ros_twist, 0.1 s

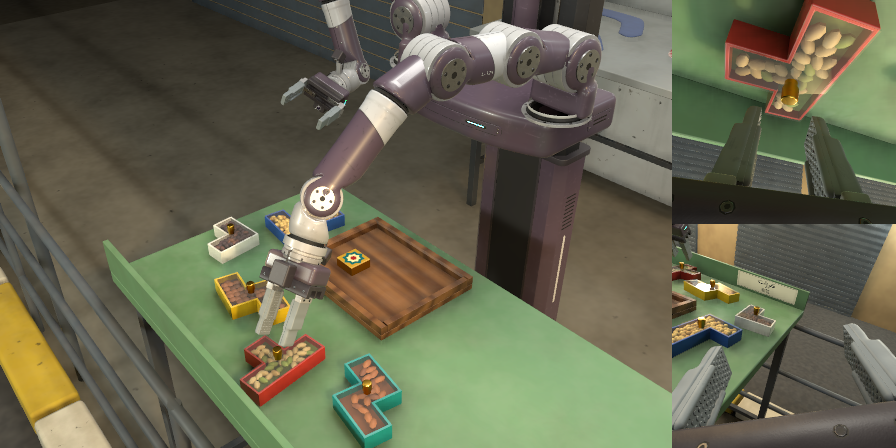R 290 -329 157, 94 32 -7, 32 -85 41, 94. L 724 189 81, 56 15 -81, -26 97 0, 38. Base. Camera 1138 909 818, -50 -67 -55, -79 62 -3

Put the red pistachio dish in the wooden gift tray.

right_twist: {linear: {x: 0.000, y: 0.000, z: 0.000}, angular: {x: 0.00, y: 0.00, z: 0.00}}
right_gripper: {position: 0.094}
left_twist: {linear: {x: 0.007, y: 0.005, z: -0.080}, angular: {x: 0.00, y: 0.00, z: 0.00}}
left_gripper: {position: 0.034}
cmd_vel: {linear: {x: 0.000, y: 0.000}, angular: {z: 0.00}}
